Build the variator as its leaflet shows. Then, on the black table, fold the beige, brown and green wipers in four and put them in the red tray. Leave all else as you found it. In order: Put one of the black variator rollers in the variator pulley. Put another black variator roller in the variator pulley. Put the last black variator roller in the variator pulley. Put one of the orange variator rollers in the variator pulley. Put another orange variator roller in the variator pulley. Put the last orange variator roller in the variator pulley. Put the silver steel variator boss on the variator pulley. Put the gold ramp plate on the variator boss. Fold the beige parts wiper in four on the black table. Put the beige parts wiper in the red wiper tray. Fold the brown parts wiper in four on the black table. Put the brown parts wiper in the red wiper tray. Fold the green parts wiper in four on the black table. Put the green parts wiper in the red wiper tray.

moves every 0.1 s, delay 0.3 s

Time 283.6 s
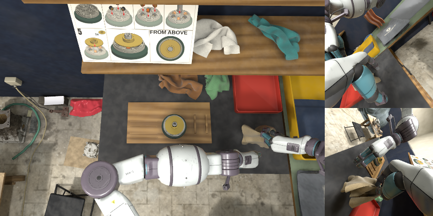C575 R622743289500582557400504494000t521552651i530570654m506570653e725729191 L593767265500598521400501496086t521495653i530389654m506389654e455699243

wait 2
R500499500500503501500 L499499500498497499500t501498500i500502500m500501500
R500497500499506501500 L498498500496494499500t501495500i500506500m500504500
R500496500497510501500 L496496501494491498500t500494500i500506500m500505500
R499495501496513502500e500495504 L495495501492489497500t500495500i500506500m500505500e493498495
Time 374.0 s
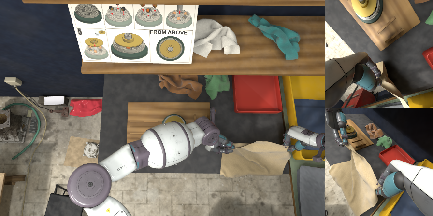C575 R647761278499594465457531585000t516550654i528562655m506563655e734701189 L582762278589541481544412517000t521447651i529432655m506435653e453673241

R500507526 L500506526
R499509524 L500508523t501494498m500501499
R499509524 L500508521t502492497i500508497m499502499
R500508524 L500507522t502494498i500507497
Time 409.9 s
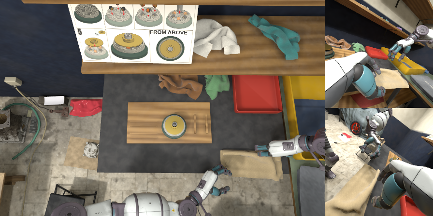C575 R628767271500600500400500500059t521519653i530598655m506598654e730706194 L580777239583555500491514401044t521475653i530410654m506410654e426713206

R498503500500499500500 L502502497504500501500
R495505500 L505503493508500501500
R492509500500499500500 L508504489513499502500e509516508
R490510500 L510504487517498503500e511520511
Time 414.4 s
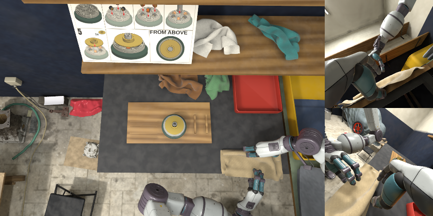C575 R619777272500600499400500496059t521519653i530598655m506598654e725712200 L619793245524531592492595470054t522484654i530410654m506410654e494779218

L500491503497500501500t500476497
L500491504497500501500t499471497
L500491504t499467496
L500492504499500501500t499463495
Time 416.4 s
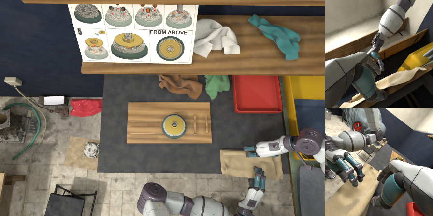C575 R619777272500600499400500496059t521519653i530598655m506598654e725712200 L619792247524539589490592462056t521487654i530410654m506410654e493778218

L498503495505500500500t498457487e503501501
L498501496t498461488e502501500
L498499497503499501500t499465489e501501500
L498496497
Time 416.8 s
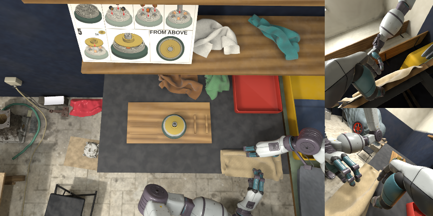C575 R619777272500600499400500496059t521519653i530598655m506598654e725712200 L619796245525534591492594467044t519475653i530410654m506410654e494780217

Lt499470490
L499495498t499472491
L499494498t499473492
L498492498t499474492
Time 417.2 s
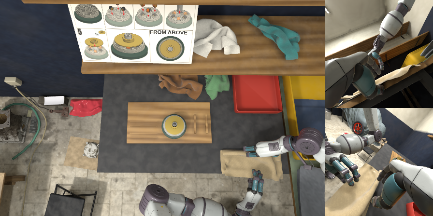C575 R619777272500600499400500496059t521519653i530598655m506598654e725712200 L619797244524532592493595469039t519469652i530410654m506410654e496781216

L498490498t499476493
L499489498t499476493
L499488498t499476494
L499487498t499475494
L498487498
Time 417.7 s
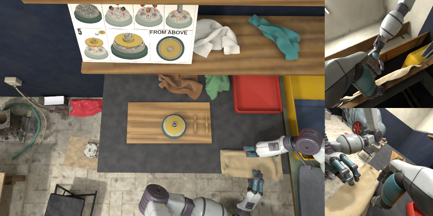C575 R619777272500600499400500496059t521519653i530598655m506598654e725712200 L619796244524532592493595469042t520472653i530410654m506410654e495781216

L498487498t500472493
L499488498t500470493
L499488498t499468492
Lt499466492
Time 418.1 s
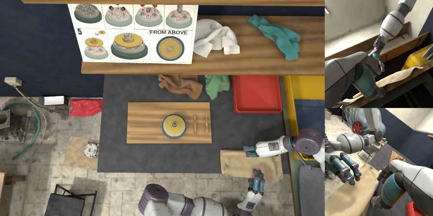C575 R619777272500600499400500496059t521519653i530598655m506598654e725712200 L619794245524531592492595469050t520480654i530410654m506410654e495780217

L499490497t499464492
Lt499462491
Lt500461491
Lt500459490
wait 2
L499494495t500458489
L499497494
L499501492t500458488e501500500
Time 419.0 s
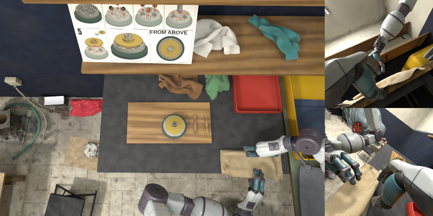C575 R619777272500600499400500496059t521519653i530598655m506598654e725712200 L619793245524531592492595470053t521483654i530410654m506410654e495780217

L499504491
L499503491t500463489
L499501491499500501500
L500497493495500502500t501471491
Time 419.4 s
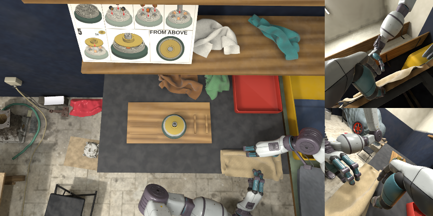C575 R619777272500600499400500496059t521519653i530598655m506598654e725712200 L619795244524531592493595470045t520475653i530410654m506410654e495780217

L500495494490500503500t501474491
L500492497487500504500t501477492
L500498502485500505500t501514504e494496503
L501498508485500504500t500527508
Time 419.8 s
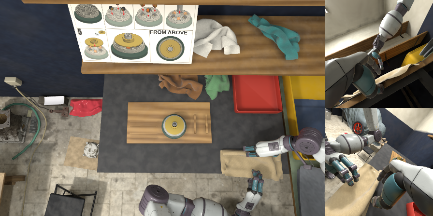C575 R619777272500600499400500496059t521519653i530598655m506598654e725712200 L619797243524534591492594467025t520455649i530410654m506410654e495781216

L502497509486500504500t500527508
L501495507490500503500t500517504
L501493504
L500493502498500500500
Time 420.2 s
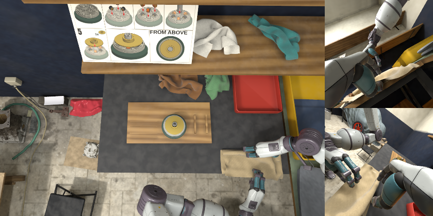C575 R619777271500600499400500496059t521519653i530598655m506598654e725712200 L619796244521553582487585449032t521463651i530410654m506410654e493780216

L500493502e500496505
L500493502e500496506
L500494502
L500496501
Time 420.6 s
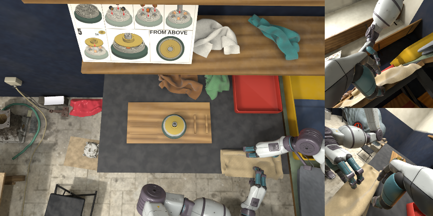C575 R618777271500600499400500496059t521519653i530598655m506598654e725712200 L620794245520559578485581443044t521474653i530410654m506410654e493779217

L500495501
hold
hold
hold
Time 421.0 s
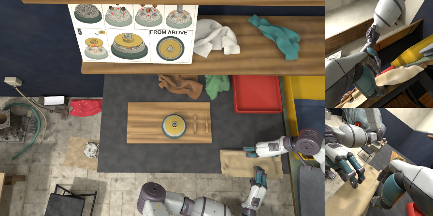C575 R619777271500600499400500496059t521519653i530598655m506598654e725712200 L620792246520559578485581443044t521474653i530410654m506410654e493778219

hold
L500498500
L500497501
L500495503501500500500
L499495505502500500500
L499496506503500499500
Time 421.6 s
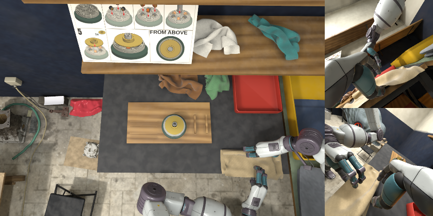C575 R619777271500600499400500496059t521519653i530598655m506598654e725712200 L620791246520559578485581443044t521474653i530410654m506410654e493778219

L500498507504500499500
L500500508
L500500508503500499500
L500500506
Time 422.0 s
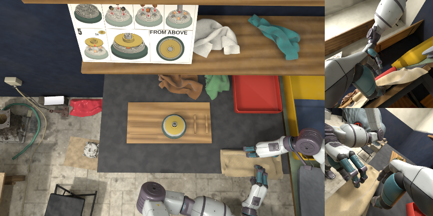C575 R619777271500600499400500496059t521519653i530598655m506598654e725712200 L619790248521557579485582445044t521474653i530410654m506410654e492777220

L500500505
L500499503501500500500
hold
L500500500
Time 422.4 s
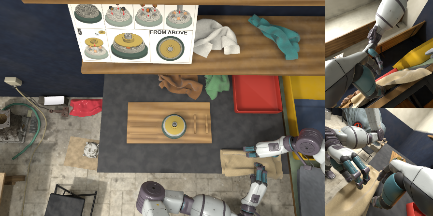C575 R619777271500600499400500496059t521519653i530598655m506598654e725712200 L619789251521554582486584448044t521474653i530410654m506410654e492776220

hold
hold
R500499502 L500499502497500501500e500496505
R500498504 L500499503494500502500
R500497507 L501498505489500503500
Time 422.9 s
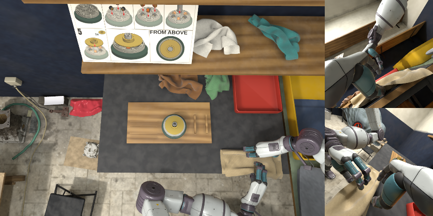C575 R619777271500600499400500496059t521519653i530598655m506598654e725712200 L619789252521553582486585449044t521474653i530410654m506410654e492776220

R500497509 L501500506486500503500
R500496510 L502498506485500503500e501495507
R500496510 L501499506485500504500
R500497508 L502499505485500504500
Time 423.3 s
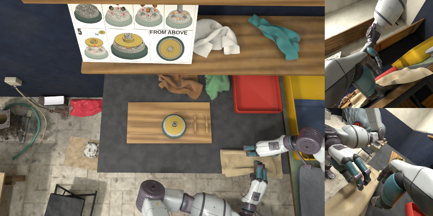C575 R618777273500600499400500496059t521519653i530598655m506598654e724711201 L619789253520560578484580442044t521474653i530410654m506410654e492775222

R500498506 L501501505485500504500
R500499504 L501500504487500503500
R500499502 L501500503491500503500e502495507
L501500502495500502500
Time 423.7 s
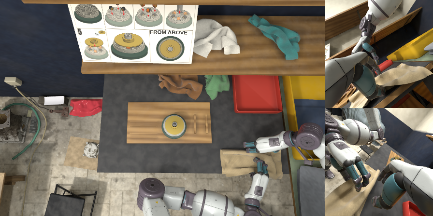C575 R619775277500600499400500496059t521519653i530598655m506598654e722711203 L620790254516577561480563425044t521474653i530410654m506410654e493773224

L500500501497500501500t500498500m500502500
R500500500 Lt500496500m500501500
L499501499t501492499i500502500m500501500
L500501498t500498500m500502500
